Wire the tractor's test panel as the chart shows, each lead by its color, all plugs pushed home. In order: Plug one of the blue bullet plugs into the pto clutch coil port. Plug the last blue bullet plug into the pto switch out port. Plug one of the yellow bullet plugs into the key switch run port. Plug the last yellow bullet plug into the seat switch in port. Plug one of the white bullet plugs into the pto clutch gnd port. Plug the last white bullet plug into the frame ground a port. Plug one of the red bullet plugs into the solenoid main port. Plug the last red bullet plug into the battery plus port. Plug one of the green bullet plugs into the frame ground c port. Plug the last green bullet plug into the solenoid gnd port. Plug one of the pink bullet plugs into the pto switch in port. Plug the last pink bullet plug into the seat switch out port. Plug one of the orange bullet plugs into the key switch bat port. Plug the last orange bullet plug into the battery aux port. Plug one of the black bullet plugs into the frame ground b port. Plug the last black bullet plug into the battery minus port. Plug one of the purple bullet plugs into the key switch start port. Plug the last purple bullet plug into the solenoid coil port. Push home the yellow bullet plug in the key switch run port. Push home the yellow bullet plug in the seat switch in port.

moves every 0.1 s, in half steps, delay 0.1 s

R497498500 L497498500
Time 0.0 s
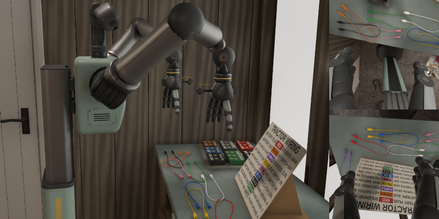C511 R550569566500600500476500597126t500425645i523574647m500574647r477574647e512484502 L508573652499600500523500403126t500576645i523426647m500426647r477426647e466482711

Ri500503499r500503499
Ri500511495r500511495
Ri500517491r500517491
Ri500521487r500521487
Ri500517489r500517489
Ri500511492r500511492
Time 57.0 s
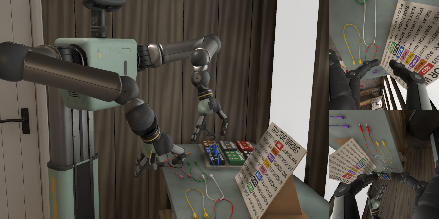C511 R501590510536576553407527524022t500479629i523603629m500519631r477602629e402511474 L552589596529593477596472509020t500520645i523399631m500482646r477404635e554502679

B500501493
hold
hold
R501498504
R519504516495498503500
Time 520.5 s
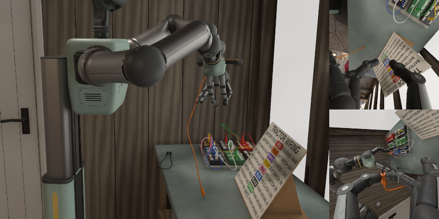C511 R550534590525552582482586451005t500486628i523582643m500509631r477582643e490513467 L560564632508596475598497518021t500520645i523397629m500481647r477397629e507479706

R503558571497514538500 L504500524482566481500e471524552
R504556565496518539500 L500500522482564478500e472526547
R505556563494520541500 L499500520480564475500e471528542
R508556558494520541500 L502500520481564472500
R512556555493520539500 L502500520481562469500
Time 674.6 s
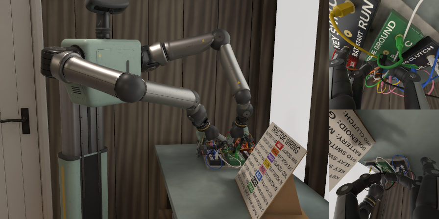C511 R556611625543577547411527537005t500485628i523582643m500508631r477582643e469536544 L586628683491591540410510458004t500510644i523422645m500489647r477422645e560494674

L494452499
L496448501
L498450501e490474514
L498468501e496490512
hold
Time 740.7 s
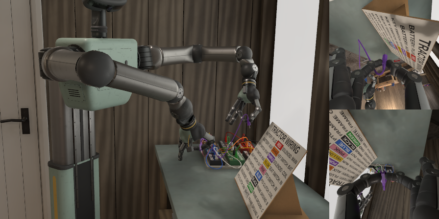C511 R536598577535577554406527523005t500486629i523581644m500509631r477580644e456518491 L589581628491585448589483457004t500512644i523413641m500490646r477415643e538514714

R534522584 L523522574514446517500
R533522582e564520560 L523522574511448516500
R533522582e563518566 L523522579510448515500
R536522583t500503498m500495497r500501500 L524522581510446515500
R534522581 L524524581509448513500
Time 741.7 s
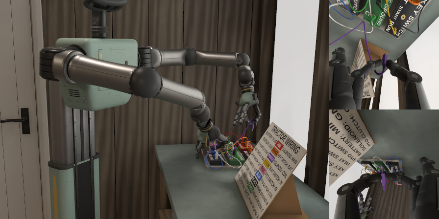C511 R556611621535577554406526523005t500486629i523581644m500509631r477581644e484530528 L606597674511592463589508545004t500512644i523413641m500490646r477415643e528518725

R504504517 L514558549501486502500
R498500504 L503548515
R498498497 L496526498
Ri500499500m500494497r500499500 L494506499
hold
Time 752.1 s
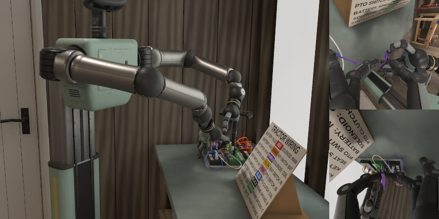C511 R557611623535577554406527523005t500486629i523580644m500509631r477580644e485530530 L563600637466565432468424444022t500521645i523399631m500481647r477397629e528521725

L453524484
L471514493499500498500
hold
hold
hold
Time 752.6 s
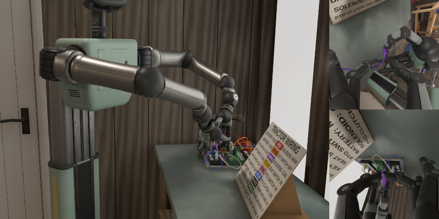C511 R557611623535577554406527523005t500486629i523580644m500509631r477580644e485530530 L557604634466564431464423447022t500521645i523399631m500481647r477397629e526521727

hold
hold
L496498501
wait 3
L497504492500502500500
L496512483499504498500
L496518476498506497500
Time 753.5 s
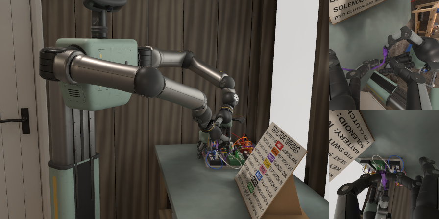C511 R557611623535577554406527523005t500486629i523580644m500509631r477580644e485530530 L557605633465564432463423447022t500521645i523399631m500481647r477397629e527522726

L497520471498506494500
L497516475499504496500
L496508483
L495502493
hold
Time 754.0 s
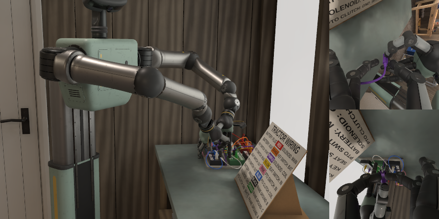C511 R557611623535577554406527523005t500486629i523580644m500509631r477580644e485530530 L557609628464564432460424449022t500521645i523399631m500481647r477397629e531523722

hold
hold
L498498497t500498500i500498498m500503500
Lt500494500m500506500
hold
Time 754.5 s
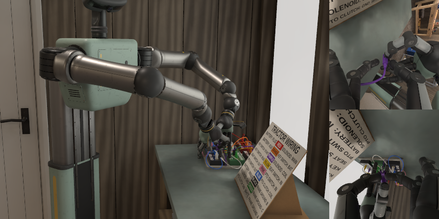C511 R557611623535577554406527523005t500486629i523580644m500509631r477580644e485530530 L557609627464564432460424449016t500518645i523399631m500485647r477397629e531523722

Lt500494500i500498498m500506500
Lt500494500m500506500
Lt500500499m500506500
Ri500501500m500495497r500501499 Lt500498499m500502499
Lt500487495i500499499m500518491r500503502
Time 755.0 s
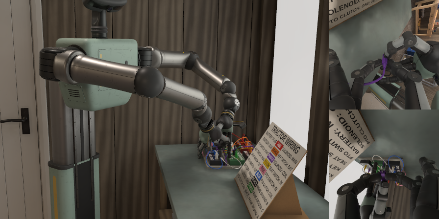C511 R557611623535577554406527523005t500486629i523581644m500509631r477580644e485530530 L557609628464564432460424449008t500516645i523400631m500490647r477397629e531523722

Ri500502500r500502499 Lt500476489i500502502m500532480r500506505
Lt500470483i500505504m500541471r500506505
Li500507505r500506505
Ri500500499 Li500507505r500506505
Li500507505r500507505
Li500507504r500507504
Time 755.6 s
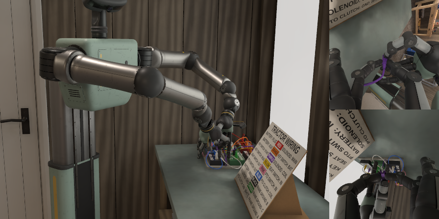C511 R557611623535577554406527523005t500486629i523582643m500509631r477582643e485530530 L557609627464564432460424449004t500513644i523408638m500491646r477406636e531523722

Li500507504r500507504
Lr500507504
Li500506503r500507504
Lr500507504
hold
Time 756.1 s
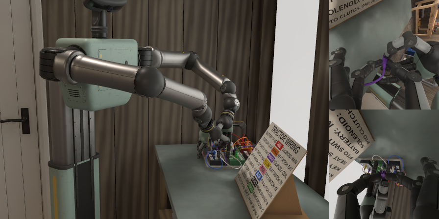C511 R557611623535577554406527523005t500486629i523582643m500509631r477582643e485530530 L557609627464564432460424449004t500513644i523417643m500491646r477417643e531523722

Li500504502r500503501
hold
Rt500503499m500496498
Rt500501500m500499500 Lr500501500
Rt500499500m500501500
hold
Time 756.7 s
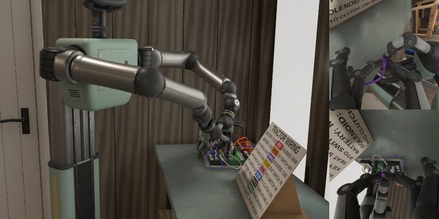C511 R557611623535577554406527523006t500486629i523582643m500509631r477582643e485530530 L557609627464564432460424449004t500512644i523422645m500491646r477422645e531523722

Rt500499500m500501500 L497496500
Rt500498500m500502500
Rt500496500m500504500
Rt500493500i500507496m500508500r500507496
Ri500513492m500508500r500513492
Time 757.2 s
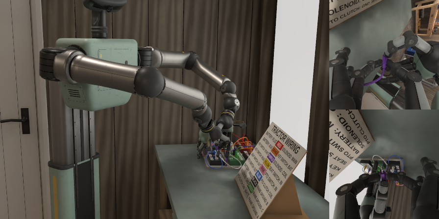C511 R557611623535577554406527523014t500482629i523583642m500513631r477583642e485530530 L557609628464564432460424449004t500512644i523422645m500491646r477422645e531523722

Rt500497500i500515491r500516490
Ri500512492r500513491
Ri500507494r500508494
R497496495i500505496r500505496
R489490474
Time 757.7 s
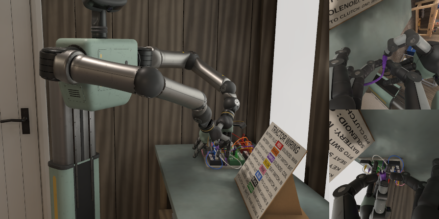C511 R556611622535577554406527523023t500479629i523601630m500519631r477602630e485530530 L557609628464564432460424449004t500512644i523422645m500491646r477422645e531523722

R478482447499500498500
R465466422497500500500
R455452407493502500500 L498496501
R452440409488504501500 L507492520505494504500
R446436416484506501500 L516488545510486510500
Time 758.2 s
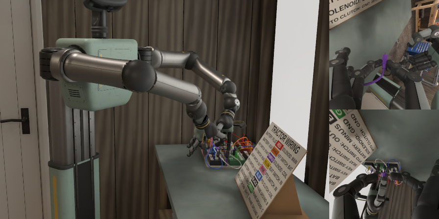C511 R546600600537580547407529524023t500479629i523602630m500519631r477603629e476520512 L558608630465565433463424446004t500512644i523422645m500491646r477422645e530522723

R442442421481508504500 L526482565516476516500
R440450417478508503500 L534480576519466521500
R438464411475508503500e459434465 L533480579524462524500
R436478408475510503500 L531480573524460524500
R435488406473510504500 L530480567524458524500
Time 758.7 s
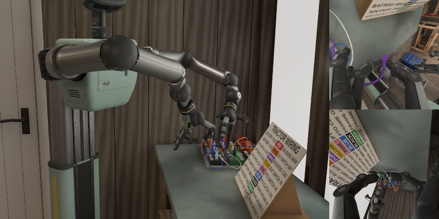C511 R530590576538589526409532525023t500479629i523602630m500519631r477603629e464504500 L568604651473572436500433425004t500512644i523422645m500491646r477422645e524521729

R435494406473510504500 L529482565523456526500
R436498408473510504500e464462479 L527484567523454526500
R435498406475510503500e461468479 L525486568523452526500
R435498406476510504500e457472476 L521488566522450524500
R434500405478510503500e452476477 L516490565519450523500
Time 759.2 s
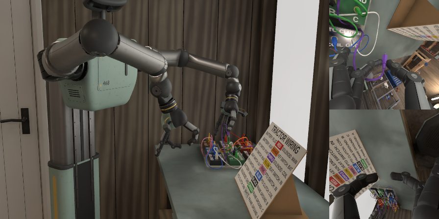C511 R515590553538593504410535526023t500479629i523602630m500519631r477603629e452495492 L575601667482578441545453424004t500512644i523422645m500491646r477422645e519520732

R433500403478508503500 L514494566519448523500
R436498405482506503500 L512496567519446523500
R450498428487506502500 L510498566516446523500e485508510
R464500452491504501500 L508500568515446521500
R483500475 L511500568514446520500
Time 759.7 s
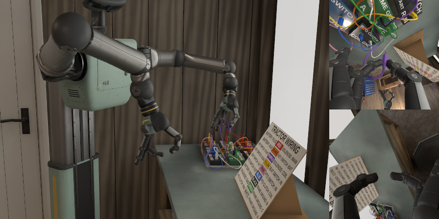C511 R500590531536593489411538525023t500479629i523602630m500519631r477603629e437493485 L579600688494585448588480456004t500512644i523422645m500491646r477422645e513521736

L508502570514446520500
L509500569511444519500
L510500571510444518500e486490508
L509500572509446516500e486484505
L507500573508446514500e486484505
